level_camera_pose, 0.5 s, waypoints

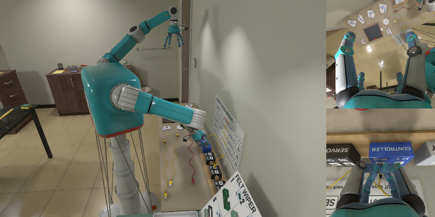R 246 798 1035, 59 80 2, 56 -43 71, 11, tips 0 -7 117, 1 0 114, 0 17 122, -18 0 123. L 69 216 1428, 0 100 0, 44 0 -90, 126, tips 0 73 123, 73 0 123, 0 -73 123, -73 0 123. Base. Camera 868, -2 45 89, 100 4 0
R561700509559580502556457571011t500500500i500500500m500500500r500500500 L517554607500600500544500410126t500500500i500500500m500500500r500500500 B500500500

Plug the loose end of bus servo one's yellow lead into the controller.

R561703509558581502557458571000t500514490i486500487m500465471r536500471 L518554607 B499500501
